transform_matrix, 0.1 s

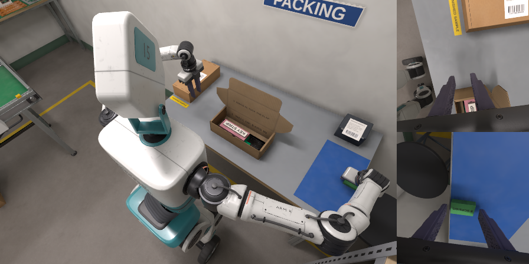R 530 -617 29, 44 -2 -90, 6 100 0, 71. L 465 191 200, 9 -1 -100, 100 -5 9, 34. Base. Camera -110 -385 976, 40 43 -81, 62 -78 -10
right matrix: -0.898 0.055 0.437 0.530 0.050 0.998 -0.023 -0.617 -0.438 0.002 -0.899 0.029; gripper: 0.071
left matrix: 0.045 0.995 0.089 0.465 0.999 -0.045 -0.005 0.191 -0.001 0.089 -0.996 0.200; gripper: 0.034
base: 0.000 0.000 0.000

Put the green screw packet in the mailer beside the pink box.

right matrix: -0.897 0.055 0.438 0.530 0.049 0.999 -0.023 -0.617 -0.439 0.001 -0.898 0.021
left matrix: 0.045 0.995 0.088 0.465 0.999 -0.045 -0.005 0.191 -0.001 0.089 -0.996 0.200
